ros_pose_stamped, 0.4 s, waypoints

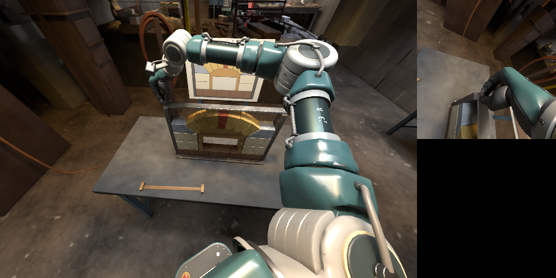R 640 -118 362, 0 0 -100, 86 51 0, 6, tips 15 35 124, 21 55 125, 4 58 126, -13 53 122, -28 53 109. Base. Camera 123 -41 681, 58 -32 -75, -48 -88 0
pose: {position: {x: 0.6395, y: -0.1178, z: 0.3623}, orientation: {x: -0.494, y: -0.869, z: 0.001, w: 0.001}}
gripper: {position: 0.0063}
thumb: {thumb_x: 0.0146, thumb_y: 0.0351, thumb_z: 0.1238}
index: {index_x: 0.0208, index_y: 0.0545, index_z: 0.1245}
middle: {middle_x: 0.0037, middle_y: 0.0581, middle_z: 0.1256}
ring: {ring_x: -0.0128, ring_y: 0.0529, ring_z: 0.1217}
little: {little_x: -0.0280, little_y: 0.0535, little_z: 0.1095}
base: {forward: 0.0000, left: 0.0000, turn_left: 0.000}

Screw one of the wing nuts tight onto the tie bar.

pose: {position: {x: 0.6428, y: -0.1175, z: 0.3627}, orientation: {x: -0.783, y: -0.623, z: 0.003, w: 0.002}}
gripper: {position: 0.0000}
thumb: {thumb_x: 0.0107, thumb_y: 0.0489, thumb_z: 0.1188}
index: {index_x: 0.0204, index_y: 0.0511, index_z: 0.1233}
middle: {middle_x: 0.0045, middle_y: 0.0486, middle_z: 0.1213}
ring: {ring_x: -0.0119, ring_y: 0.0494, ring_z: 0.1209}
little: {little_x: -0.0279, little_y: 0.0535, little_z: 0.1095}
base: {forward: 0.0000, left: -0.0001, turn_left: -0.001}
